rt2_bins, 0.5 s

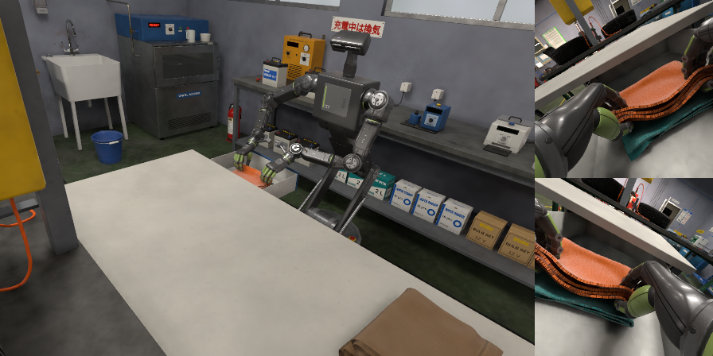R 463 -277 718, 31 26 -91, 94 4 33, 20, tips 15 29 124, 21 64 125, 4 64 125, -12 64 122, -28 64 109. L 451 -115 719, 34 -21 -92, -94 -4 -34, 20, tips 15 -29 124, 21 -64 125, 4 -64 125, -13 -64 121, -27 -64 109. Base. Camera 1542 953 1549, -63 -61 -47, -72 69 8

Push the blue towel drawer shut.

0 127 128 130 128 128 128 163 128 124 128 129 132 128 128 132 128 128 134 128 128 134 128 127 128 131 128 128 128 164 129 132 128 128 124 128 128 124 128 128 122 128 128 123 128 128 128 128
